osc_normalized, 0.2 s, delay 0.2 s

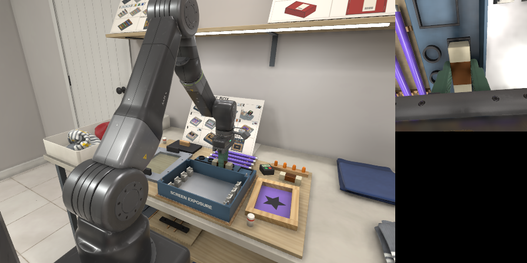R 553 -45 870, 0 0 -100, -100 0 0, 27. Base. Camera -158 -326 1286, 82 46 -34, 49 -87 0

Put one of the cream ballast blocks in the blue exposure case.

[-0.001, 0.000, -0.046, 0.000, 0.000, 0.000, 0.66, 0.000, 0.000, 0.000]
